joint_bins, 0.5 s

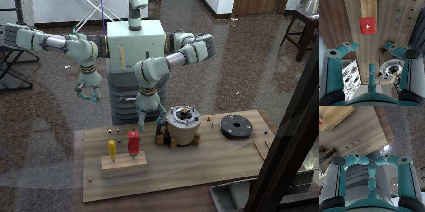R joints 133 49 -112 130 -92 99 11, 345 -217 277, 0 0 -100, -84 -54 0, 16, tips 0 -16 132, 14 8 132, -14 8 133. L joints 116 8 -103 74 -96 107 -120, 526 -6 290, -1 -2 -100, -86 -51 2, 72, tips 0 44 147, 38 -22 147, -38 -22 146. Torso joints 303. Base. Camera 1312 -103 1046, -75 14 -65, 16 99 3

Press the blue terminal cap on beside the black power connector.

128 128 128 128 128 128 128 30 128 128 128 128 128 128 128 128 128 128 129 128 129 128 128 128 137 128 132 129 130 127 129 125 126 129 128 128 128 128
